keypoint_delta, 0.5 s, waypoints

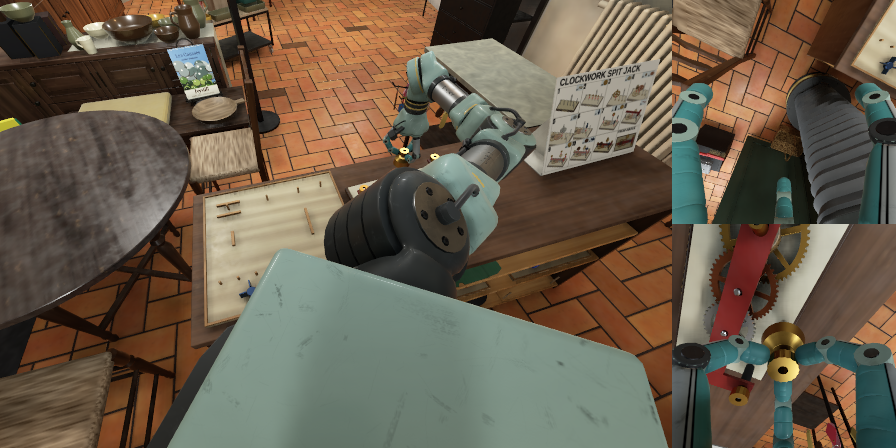R 207 539 666, 0 100 0, -29 0 96, 27, tips 0 -23 131, 18 10 132, -18 9 132. L -458 280 21, 0 100 0, 32 0 95, 142, tips 0 82 147, 71 -41 147, -71 -41 147. Base. Head -71 53. Camera 654, 0 80 60, 100 0 0

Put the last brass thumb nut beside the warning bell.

R498498499541500545465501456t500501500i501500500m499501500 L500500499500499500500500500 B500500500
